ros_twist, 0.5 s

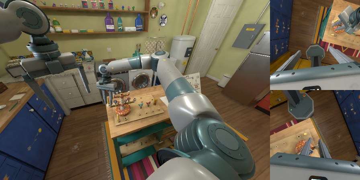R 619 -252 196, -11 16 -98, 82 57 0, 32. L 520 -62 429, 0 0 -100, 0 -100 0, 128. Camera 121 -61 678, 59 -55 -59, -68 -73 0

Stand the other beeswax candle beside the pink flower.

right_twist: {linear: {x: -0.101, y: -0.044, z: -0.107}, angular: {x: 0.01, y: 0.00, z: 0.00}}
right_gripper: {position: 0.034}
left_twist: {linear: {x: 0.000, y: -0.001, z: 0.000}, angular: {x: 0.00, y: 0.00, z: 0.00}}
left_gripper: {position: 0.128}
